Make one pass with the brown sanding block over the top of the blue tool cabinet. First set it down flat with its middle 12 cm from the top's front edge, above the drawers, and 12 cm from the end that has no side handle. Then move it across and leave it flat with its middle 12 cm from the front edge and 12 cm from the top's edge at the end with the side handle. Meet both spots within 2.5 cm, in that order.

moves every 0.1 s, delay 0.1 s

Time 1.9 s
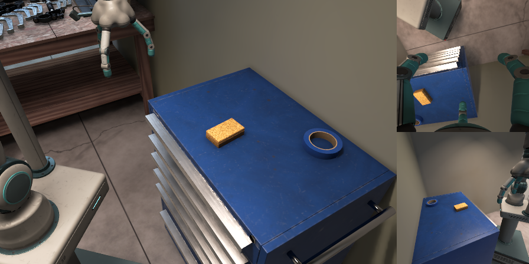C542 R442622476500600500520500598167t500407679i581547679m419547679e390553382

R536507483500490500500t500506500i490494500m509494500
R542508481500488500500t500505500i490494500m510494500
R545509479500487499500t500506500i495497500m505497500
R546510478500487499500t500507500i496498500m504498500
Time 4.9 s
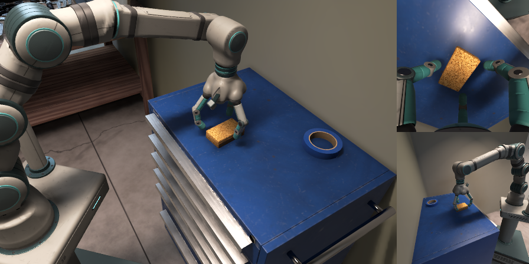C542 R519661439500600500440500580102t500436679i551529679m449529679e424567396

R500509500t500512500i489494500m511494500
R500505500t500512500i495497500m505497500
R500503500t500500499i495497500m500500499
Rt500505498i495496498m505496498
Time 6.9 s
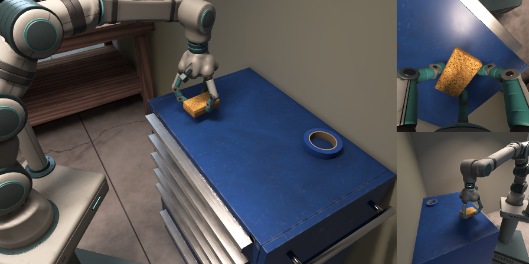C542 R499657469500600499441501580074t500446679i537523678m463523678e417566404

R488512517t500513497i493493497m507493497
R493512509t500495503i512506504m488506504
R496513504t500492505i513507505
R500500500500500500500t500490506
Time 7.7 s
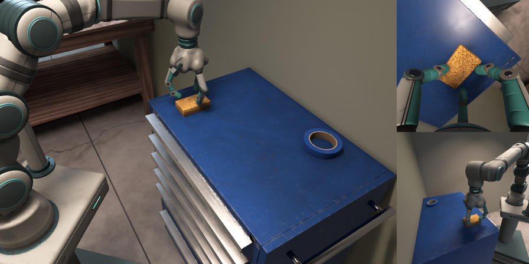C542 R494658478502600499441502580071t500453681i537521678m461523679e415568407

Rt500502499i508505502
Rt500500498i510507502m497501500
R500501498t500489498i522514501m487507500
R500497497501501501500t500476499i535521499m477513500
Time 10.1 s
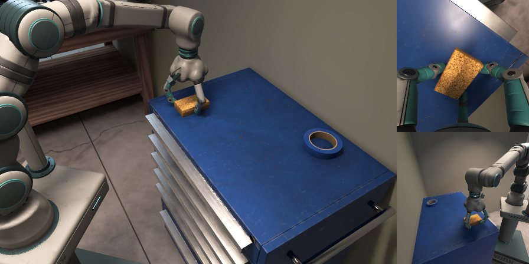C542 R493665476500600500450500587081t500446679i542525679m458525679e416568407

Rt500508498i488491496m512491496
Rt500513497i484489495m516489495
R500500500i487491496m514490495
R500496500t500516496i489491496m511490496
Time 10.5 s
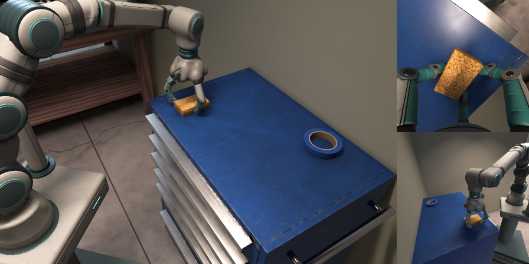C542 R493666476500600500450500587074t500446679i537523678m464523678e416568407

R500492501t500515496i491490496
R502489503m508490497
R503491504
R502495502i492489497m508489497
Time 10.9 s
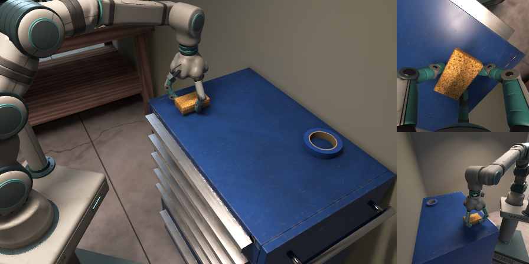C542 R493662478500600500450500587073t500446679i536523678m464523678e416568407

hold
Ri493488497m508488497
hold
R500500500m507488496
R500502500
R499505500
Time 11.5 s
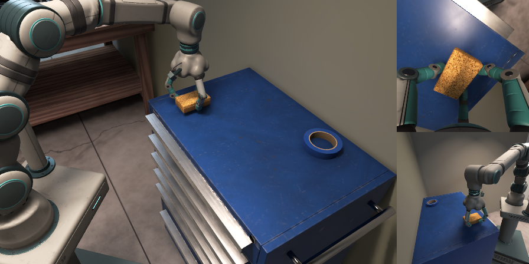C542 R494662478500600500450499587073t500445679i536522678m464522678e416568408

R499508500i494489497m506488497
R500508500
R500506500
R500503500
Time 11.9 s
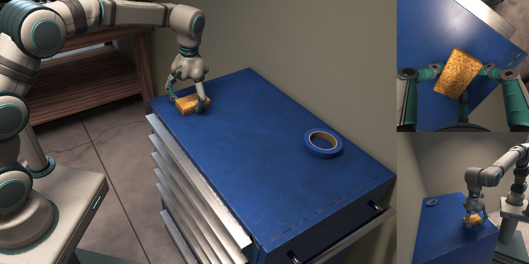C542 R493665478500600500450500587073t500445679i536522678m464522678e416569408

Ri495489497m505488497
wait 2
Rt500508499i498494499m502494499
R500500500t500501500i499500500m501500500
R500499500t500498500i502501500m498501500
R500498500t500496500i504502500m496502500
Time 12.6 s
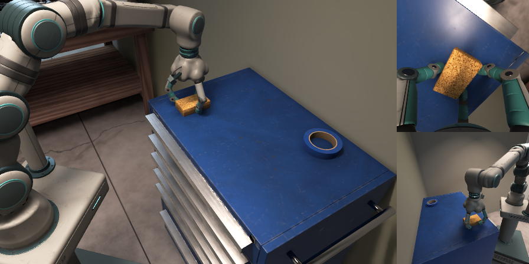C542 R493666478500600500450500587075t500444679i536523678m464522678e416569408

R500496500t500491500i514507500m486507500
R500495500t500491500i515507500m484508500
Rt500497500i511505500m489505500
Rt500504500
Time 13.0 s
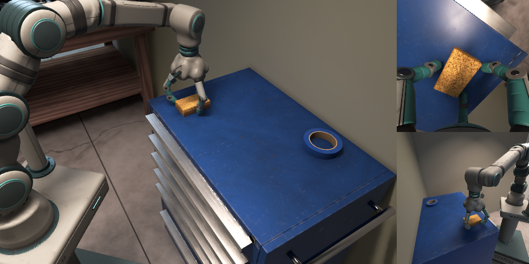C542 R493664478500600500450500587102t500435679i550529678m449530679e416569408

Rt500506500i501500501
hold
Rt500505500i495497501m505497501
R500501500t500512500i490494500m510494500
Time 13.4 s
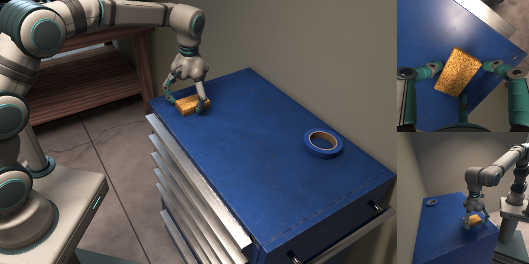C542 R493664478500600500450500587098t500441679i551529679m449529679e416569408

Rt500512500i489494500m510494500
Rt500508500i499499500m505497500
Rt500502499i497497499m503498499
R502501497t500506498i491493497m509493497
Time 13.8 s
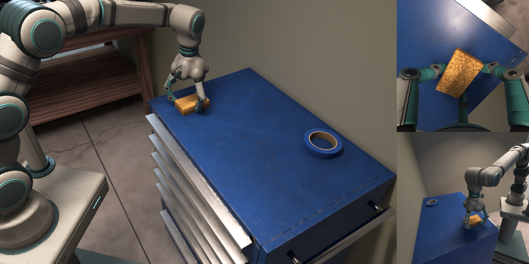C542 R493664478500600500450500587085t500448680i545527680m455527679e416569408

R504501493t500511497i484490495m515490495
R508500486t500511497i487491496m513490496
R511501480t500516496i488491496m514488495
R516501473i493492498m511488496
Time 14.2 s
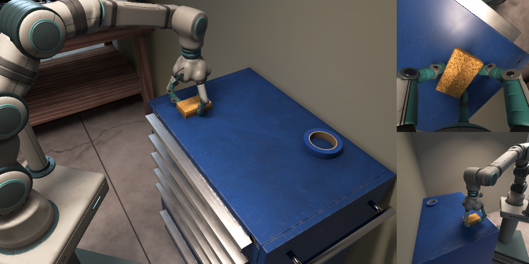C542 R497665472500600500450500587076t500448679i537524677m460526678e417568406

R519502467t500515496m511487496
R521502464i494491497
R521503463i494490497m510486496
R522503462
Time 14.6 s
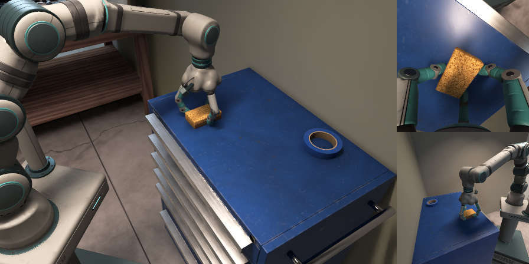C542 R505665457500600501450499587076t500448678i537524677m460526678e419567400

R522504461
R522504461i495490498m509485496
R522504461
R522504461
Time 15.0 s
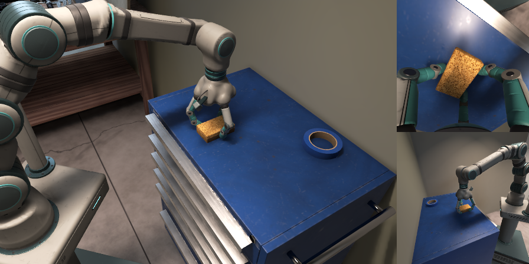C542 R515665441500600501450499587076t500448678i537524677m460525678e422566395

R522504462
R522504462i496490498m509484496
R521504461
R521505461
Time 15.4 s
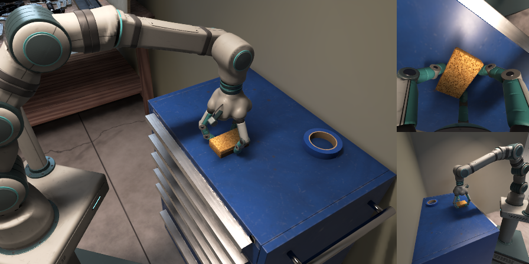C542 R524665424500600501450499587076t500447678i537524677m460525678e426567391

R522505462i498490498m508484496
R522505462
R522505461
R522505461
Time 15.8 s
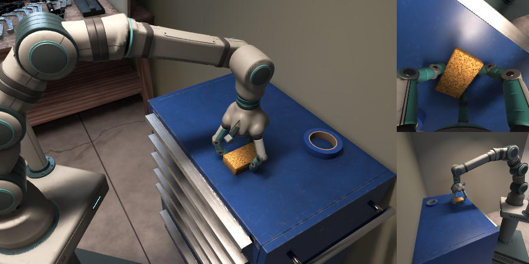C542 R533665410500600500450500587076t500447678i537523677m460524678e431568388

R522505461i499489499m508485497
R521505463
R520505465
R517505470
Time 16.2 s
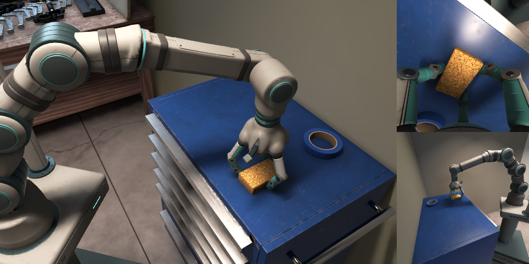C542 R542665394500600500450500587076t500447678i537523678m460524678e437572383

R513506476
R509506484
R505506490
R502505495
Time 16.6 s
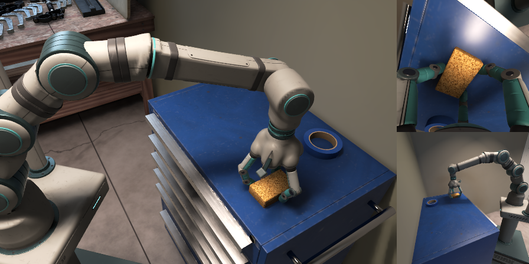C542 R547665385500600500450500587076t500447678i538522678m460524678e442574380

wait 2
Rt500512498i498494499m507491497
R500504500t500504499i500497499m502496499
R500503500t500499500i501500500m499500500
R499502500t500497500i503501500m497501500
R499499500t500495500i505502500m495502500
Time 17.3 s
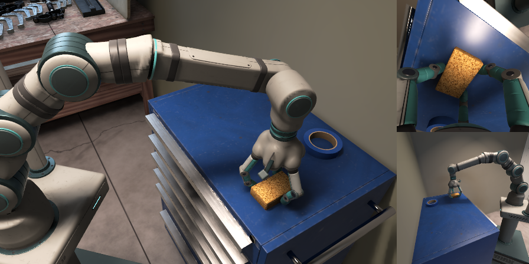C542 R548665384500600500450500587079t500445679i538523677m460526678e442575380

R500494501t500483500i522511501m481509500
R501483501t500480500i523513501m479510500
R500474501t500489500i517510501m484508501
R500466500t500499500i507504500m494503500
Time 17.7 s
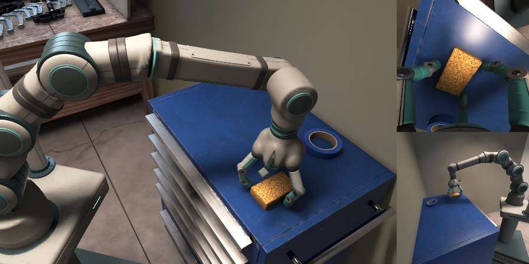C542 R548660384500600500450500587118t500427679i558534679m442534679e442574380

R500460500
R500459500
R500465500
R500475500
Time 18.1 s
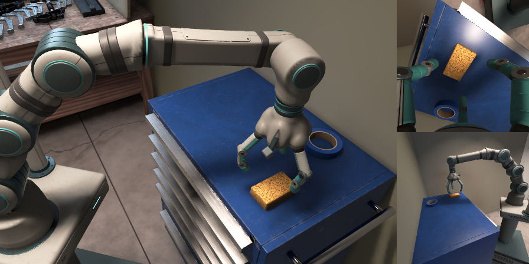C542 R548644384500600500450500587122t500429679i561536679m439535679e441572380

R500485500
R500493500
hold
hold
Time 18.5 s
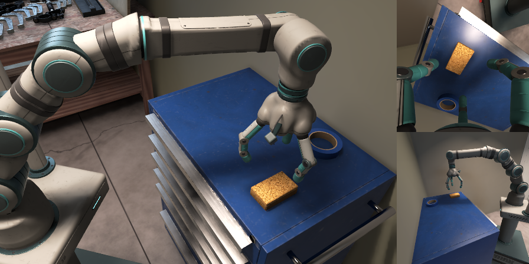C542 R548638384500600500450500587122t500429679i561536679m439535679e441572380

hold
hold
hold
hold
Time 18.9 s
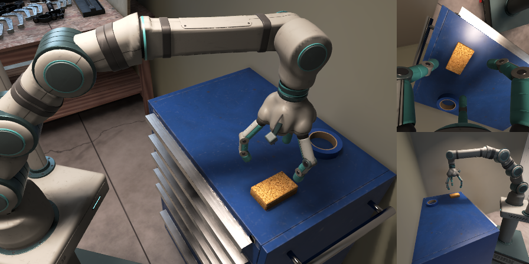C542 R548638384500600500450499587122t500429679i561536679m439535679e441572380

hold
hold
hold
hold
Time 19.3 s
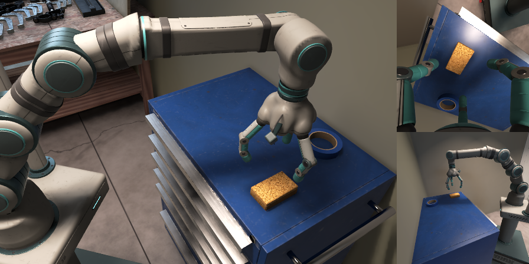C542 R548638384500600500450499587122t500429679i561536679m439535679e441572380

done
